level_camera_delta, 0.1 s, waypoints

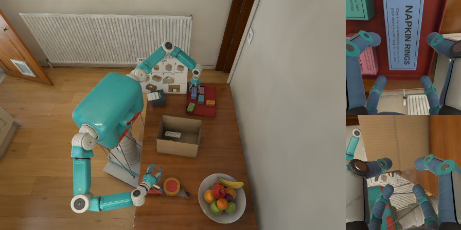R -87 1219 411, 42 34 84, -74 67 9, 44, tips 0 -29 124, 29 0 123, 0 28 123, -29 0 124. L 202 1319 1166, -1 100 -2, -77 -2 -64, 81, tips 0 47 123, 47 0 123, 0 -47 123, -47 0 123. Base. Camera 2129, 1 83 56, 100 -1 0

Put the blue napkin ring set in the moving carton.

R501500500501499499499t500500500i499500500m500500501r500500500 L500522500500498500487t500491500i491500500m500509500r509500500 B500500500
